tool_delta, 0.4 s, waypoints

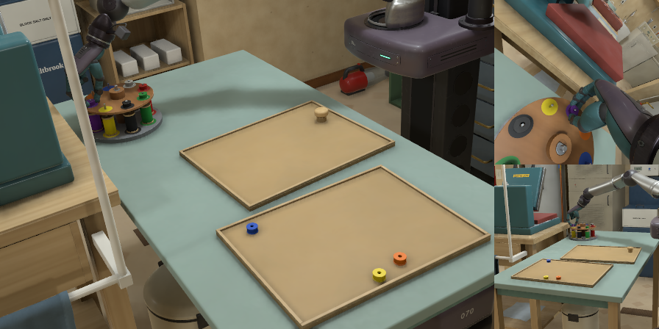R -449 626 1440, 0 100 0, -83 0 -56, 14, tips 15 31 124, 24 60 125, 7 61 125, -10 43 56, -22 42 51. Base. Camera 1501, -5 51 86, 100 10 0

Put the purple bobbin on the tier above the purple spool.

R502500491500500500511t500494500i500507500m500507500r500500500l501499501 B500500500
